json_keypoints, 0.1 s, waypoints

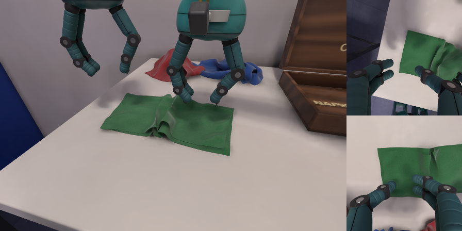R 457 38 66, 0 1 -100, 4 100 1, 30, tips 0 -24 146, 12 23 147, -12 23 147. L 457 211 101, -1 0 -100, 26 -96 -1, 40, tips 0 29 146, 12 -28 147, -12 -28 147. Base. Head 14 34. Camera 194 22 196, 80 20 -57, 25 -97 0
{"right": {"points": [456.1, 37.3, 185.8, 455.6, 13.1, 65.7, 457.7, 62.9, 66.0], "thumb": [0.0, -24.1, 145.5], "index": [11.5, 22.6, 146.9], "middle": [-11.5, 23.1, 146.8]}, "left": {"points": [458.3, 210.6, 220.6, 465.0, 182.3, 100.4, 449.3, 239.9, 100.8], "thumb": [0.0, 29.0, 145.7], "index": [11.5, -28.0, 146.6], "middle": [-11.5, -27.6, 146.5]}, "base": [0.0, 0.0, 0.000], "head": [0.248, 0.601]}

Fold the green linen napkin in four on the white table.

{"right": {"points": [455.8, 33.9, 185.7, 455.3, 9.6, 65.6, 457.0, 59.4, 65.9], "thumb": [0.0, -23.9, 146.2], "index": [11.5, 22.5, 147.0], "middle": [-11.5, 23.5, 146.9]}, "left": {"points": [460.2, 207.4, 218.9, 465.4, 178.5, 98.8, 452.8, 237.2, 99.1], "thumb": [0.0, 29.6, 145.3], "index": [11.5, -28.0, 146.7], "middle": [-11.5, -27.1, 146.6]}, "base": [0.6, -0.9, -0.001], "head": [0.248, 0.599]}
